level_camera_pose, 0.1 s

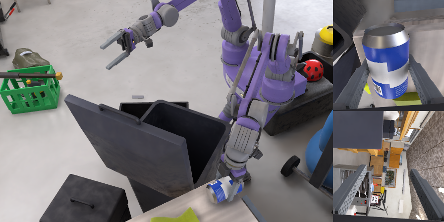R -255 644 945, -58 4 -82, -3 -100 -2, 80. L 138 922 552, -16 98 -8, 44 0 -90, 62. Camera 1899, -4 70 71, 100 6 0
R436661486442504418497400498080 L535730388484598492544500410062

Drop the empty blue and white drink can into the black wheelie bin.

L535729388484598493544500410052
